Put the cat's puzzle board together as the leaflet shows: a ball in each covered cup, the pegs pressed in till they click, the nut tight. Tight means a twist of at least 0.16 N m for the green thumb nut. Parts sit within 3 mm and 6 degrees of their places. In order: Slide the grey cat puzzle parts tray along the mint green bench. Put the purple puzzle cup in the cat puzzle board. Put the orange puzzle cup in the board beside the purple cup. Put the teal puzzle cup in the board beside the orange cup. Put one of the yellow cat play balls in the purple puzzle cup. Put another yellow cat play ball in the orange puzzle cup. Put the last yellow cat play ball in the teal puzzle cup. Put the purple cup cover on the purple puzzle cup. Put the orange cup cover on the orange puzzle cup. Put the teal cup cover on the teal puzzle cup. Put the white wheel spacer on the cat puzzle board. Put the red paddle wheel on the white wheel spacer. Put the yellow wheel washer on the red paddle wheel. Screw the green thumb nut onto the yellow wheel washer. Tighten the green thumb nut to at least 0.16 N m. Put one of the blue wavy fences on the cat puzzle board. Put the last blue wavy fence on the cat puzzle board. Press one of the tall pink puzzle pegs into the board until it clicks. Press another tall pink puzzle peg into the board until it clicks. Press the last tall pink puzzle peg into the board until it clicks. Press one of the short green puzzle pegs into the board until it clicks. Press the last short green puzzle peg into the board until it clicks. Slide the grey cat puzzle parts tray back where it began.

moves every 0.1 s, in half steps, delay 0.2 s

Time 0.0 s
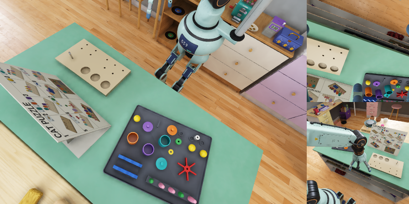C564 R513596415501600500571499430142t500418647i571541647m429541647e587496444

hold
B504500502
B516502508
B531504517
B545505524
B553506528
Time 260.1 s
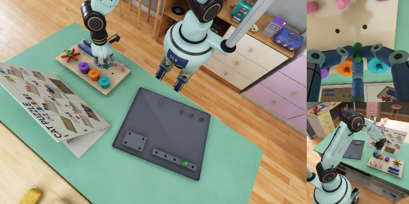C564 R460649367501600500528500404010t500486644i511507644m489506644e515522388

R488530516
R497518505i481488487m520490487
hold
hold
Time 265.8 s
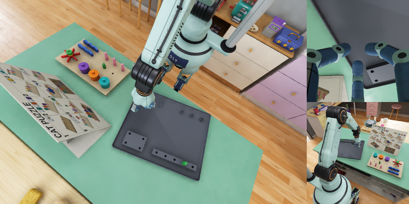C564 R510649311501600502530502405025t500479646i518510646m482510646e539522363

R568502420
R567502417498498499500
R567502417
R569502418
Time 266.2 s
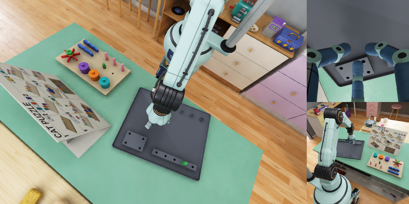C564 R525649294500600502530502405025t500479646i518510646m482510646e546528355

R569504418497500501500
R569506418
R569506418
R566508418498498499500
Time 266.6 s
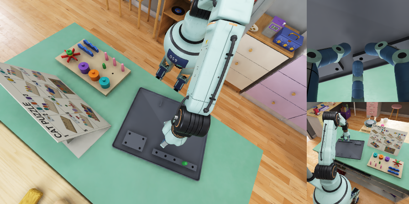C564 R540649276500600501531501405025t500479646i518510646m482510646e553536345

R562510425
R553514436
R536516456
R519518476
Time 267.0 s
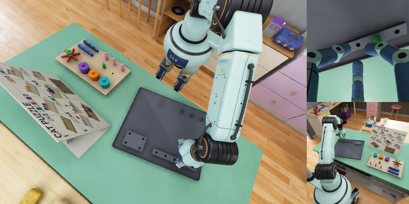C564 R555651259500600501532501405025t500479646i518510646m482510646e560549336

R508512491
hold
hold
R498498499498500499500
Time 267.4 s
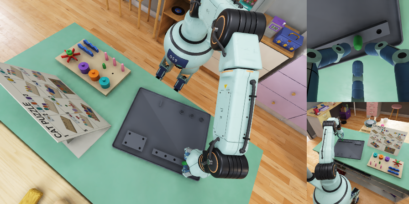C564 R560654252500600501532501405025t500479646i518510646m482510646e564558332

hold
R500502500
R500518500
R500534500502500501500
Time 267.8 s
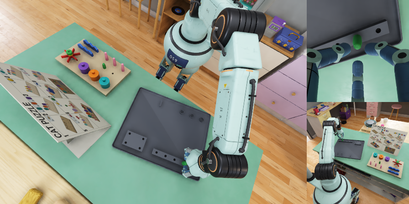C564 R560654252501600500532500405025t500479646i518510646m482510646e563557332

R500538500t500505498i493496497m506497497
R500534500t500503500i498499500m502499500
R500520500t500507497i491495496m509495496
Rt500499501i501501502m499500502
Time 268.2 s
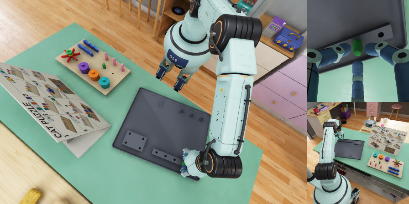C564 R560659252500600501532501405025t500479646i518510646m482510646e564561331

Rt500505498i493496497m506496497
R500500500t500509496i489493494m510494494
Rt500517491i480488486m520489487
Rt500518490i479488485m521489486
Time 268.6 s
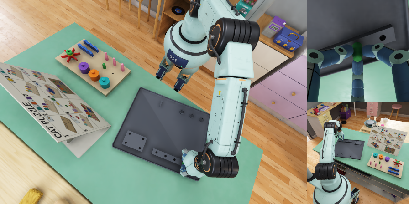C564 R560662252500600501532501405015t500484645i513508645m487508645e563562331

Rt500517491
Ri480488486m520489487
hold
hold
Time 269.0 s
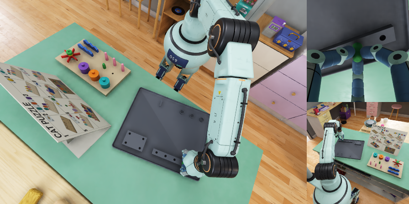C564 R560663252500600501532501405010t500486644i510507644m489506644e563562331

R500490500
R499482502
R495474509
R486472519
R469472540
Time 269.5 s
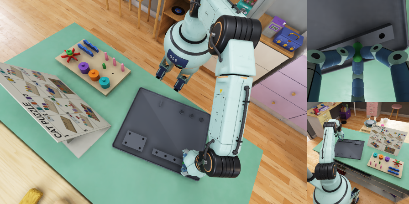C564 R560660252500600501532501405010t500487644i510507644m489506644e563561331

R452478560
R441484574
R437488581
R436490583
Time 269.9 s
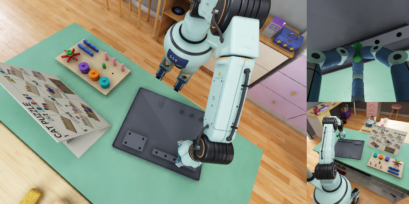C564 R552655262500600500532500405010t500487644i510507644m489506644e560549336

R436492583
R436492583
R436494583502502501500
R436496583
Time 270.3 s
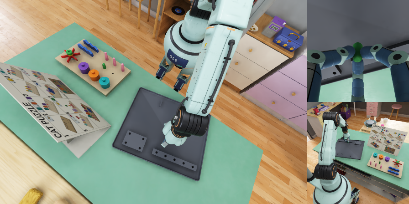C564 R537652280501600500532500405010t500487644i510507644m489506644e552536346

R436496583
R434496582
R434498582
R436498583
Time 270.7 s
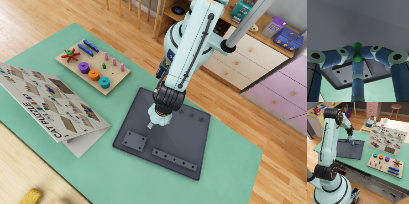C564 R523651298500600500531500405010t500487644i510507644m489506644e545527355

R436498583502502501500
R436500583
R435502584
R433500583
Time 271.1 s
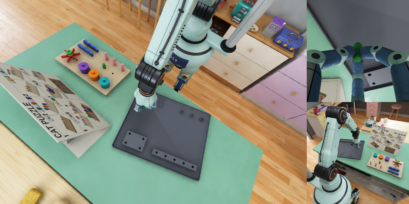C564 R510651314501600500531500405010t500487644i510507644m489506644e539522364

R434500582
R436502583
R436502583502502501500
R436504583
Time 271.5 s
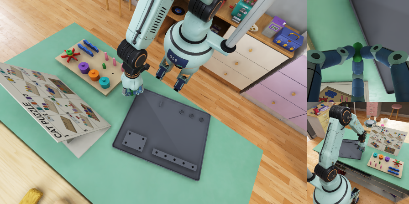C564 R494651334501600500530500405010t500487644i510507644m489506644e532520372

R436506583
R437506581
R435506580
R442510572
